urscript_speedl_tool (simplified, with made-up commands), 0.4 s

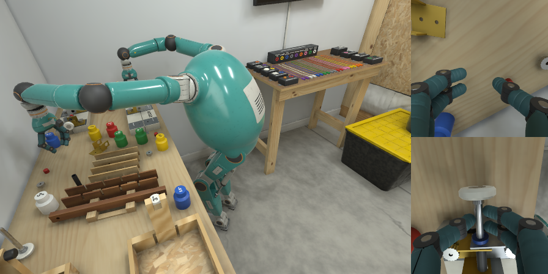R -503 520 1303, -2 100 2, 93 1 36, 10, tips 0 -14 146, 12 12 147, -12 13 147. L -642 490 698, 0 100 0, -30 0 -95, 34, tips 0 26 145, 12 -25 146, -12 -25 147. Base. Camera 1443, -4 57 82, 100 7 0

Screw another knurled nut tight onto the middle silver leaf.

right: speedl(in_tool([0.000, 0.000, 0.000, 0.00, 0.00, 0.00]), a=5)
right: rq_move(215)
right: set_thumb([0.000, -0.009, 0.001])
right: set_index([0.000, 0.010, 0.000])
right: set_middle([0.000, 0.009, 0.000])
left: speedl(in_tool([0.000, 0.000, 0.000, 0.00, 0.00, 0.00]), a=5)
left: rq_move(187)
left: set_thumb([0.000, 0.000, 0.000])
left: set_index([0.000, 0.000, 0.000])
left: set_middle([0.000, 0.000, 0.000])
set_base([0.000, 0.000, 0.000])
